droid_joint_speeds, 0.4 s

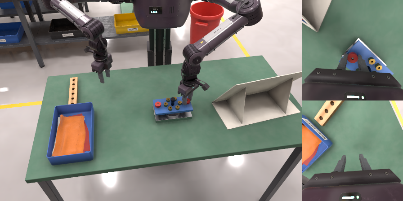R joints 105 80 -120 131 -77 -8 79, 322 -306 1020, 0 1 -100, -87 49 1, 42. L joints 95 26 -122 101 -60 -1 27, 434 111 948, -1 0 -100, 69 -72 -1, 31. Torso joints 862. Base. Camera 1329 -88 1872, -70 1 -72, 3 100 -1

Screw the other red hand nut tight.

[0.00, 0.01, 0.00, 0.01, -0.01, 0.00, 0.00, 0.62, -0.01, 0.02, 0.03, 0.01, -0.02, -0.02, 0.21, 0.58, -0.001, 0.000, 0.000, 0.000]
